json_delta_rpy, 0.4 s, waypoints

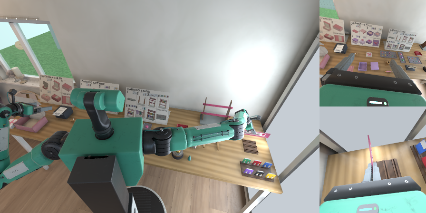R 381 -984 123, -18 -64 -75, -96 27 0, 3. L 336 451 488, 80 -29 -53, -34 -94 -1, 110. Base. Camera -413 -236 1096, 76 -2 -65, -3 -100 -2

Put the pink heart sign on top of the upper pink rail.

{"right": {"position": {"x": 93.2, "y": 70.7, "z": 89.3}, "rotation": {"roll": -0.1, "pitch": 0.0, "yaw": -0.1}, "grip": 0.00}, "left": {"position": {"x": 0.6, "y": 0.6, "z": -0.3}, "rotation": {"roll": -0.1, "pitch": 0.0, "yaw": 0.0}}}
